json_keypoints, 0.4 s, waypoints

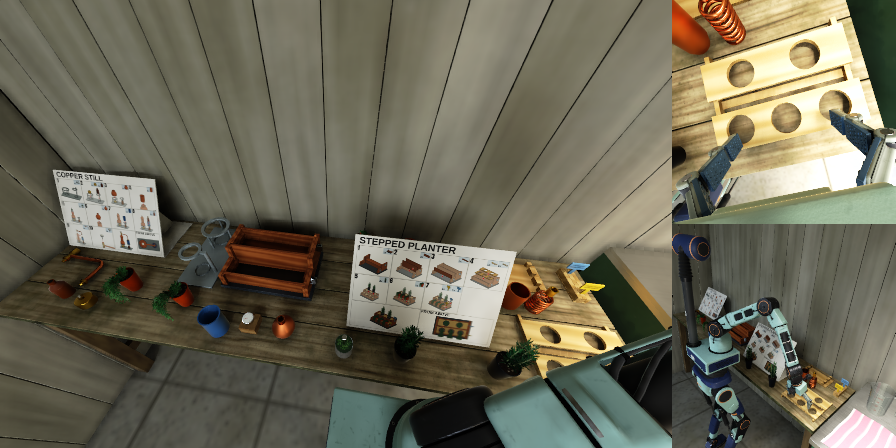R 253 -496 48, 34 1 -94, 0 -100 -1, 138. Base. Camera 0 148 758, 70 11 -71, 15 -99 0
{"arm": {"points": [213.2, -497.1, 160.7, 253.2, -417.4, 48.1, 253.6, -575.3, 47.2]}, "base": [0.0, 0.0, 0.000]}

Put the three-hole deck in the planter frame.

{"arm": {"points": [229.3, -501.9, 130.6, 268.6, -421.9, 18.0, 270.2, -579.7, 17.0]}, "base": [0.1, 0.0, 0.000]}
